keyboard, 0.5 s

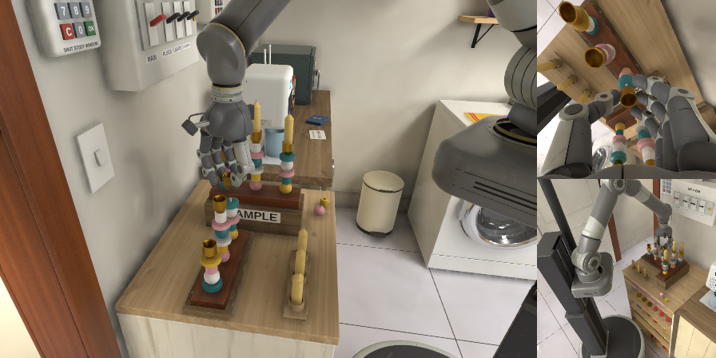R -80 358 658, -1 100 2, -66 -2 75, 23, tips 0 -21 175, 30 17 176, 0 25 179, -30 18 177. Base. Camera 564, 1 48 87, 100 -2 0

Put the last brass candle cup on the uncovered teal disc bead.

> d1 f6 i1 j1 x15 middle 0 -1 0 ring 0 -1 0
